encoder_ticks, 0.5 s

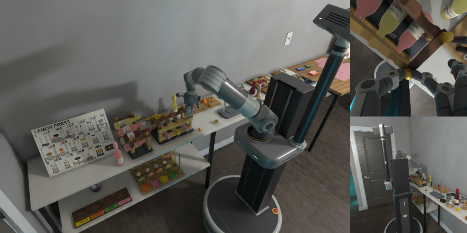R joints 17 47 -71 116 34 67 8, 204 -457 960, -3 -2 -100, -76 -64 4, 12, tips 0 -20 174, 30 95 177, 0 16 175, -30 95 176. Torso joints 776. Base. Camera 911 565 1906, -39 -68 -62, -86 50 -1
2239,2579,1243,3365,2431,2812,2138,12,0,-20,174,30,95,177,0,16,175,-30,95,176,776,0,0,2048

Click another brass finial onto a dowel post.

2234,2571,1236,3363,2416,2822,2141,0,0,10,159,30,95,177,0,-28,149,-30,95,176,777,0,0,2048
